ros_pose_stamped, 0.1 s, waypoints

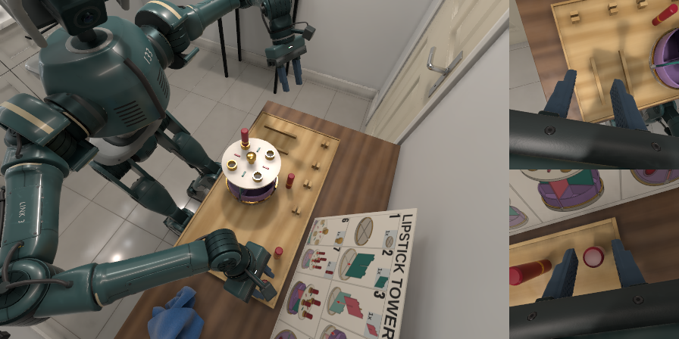R 599 -247 62, 46 -2 -89, -4 -100 0, 42. L 437 281 212, 42 -21 -88, -45 -89 0, 42. Base. Camera 598 -297 701, -23 45 -86, 89 45 0
right_pose: {position: {x: 0.5987, y: -0.2473, z: 0.0621}, orientation: {x: 0.972, y: -0.018, z: 0.235, w: 0.004}}
right_gripper: {position: 0.0418}
left_pose: {position: {x: 0.4367, y: 0.2809, z: 0.2115}, orientation: {x: 0.944, y: -0.223, z: 0.236, w: 0.056}}
left_gripper: {position: 0.0422}
base: {forward: 0.0000, left: 0.0000, turn_left: 0.000}

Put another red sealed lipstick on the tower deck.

right_pose: {position: {x: 0.5986, y: -0.2477, z: 0.0623}, orientation: {x: 0.973, y: -0.018, z: 0.231, w: 0.003}}
right_gripper: {position: 0.0018}
left_pose: {position: {x: 0.4369, y: 0.2806, z: 0.2117}, orientation: {x: 0.945, y: -0.220, z: 0.234, w: 0.055}}
base: {forward: -0.0001, left: -0.0001, turn_left: 0.000}
